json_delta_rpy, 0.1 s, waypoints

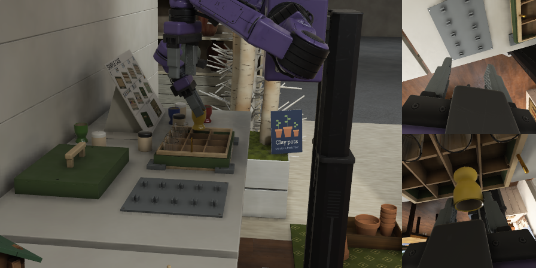R 330 51 132, -50 0 -86, -2 -100 1, 47. L 340 420 319, 0 0 -100, -50 -87 0, 57. Base. Camera 174 1701 533, 9 -96 -28, -100 -10 2

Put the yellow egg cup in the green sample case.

{"right": {"position": {"x": 0.0, "y": 1.8, "z": -14.2}, "rotation": {"roll": 0.4, "pitch": 0.1, "yaw": -0.2}, "grip": 0.43}, "left": {"position": {"x": -0.5, "y": -0.4, "z": 0.3}}, "base": {"forward": -0.1, "left": 0.0, "turn_left": 0.0}}
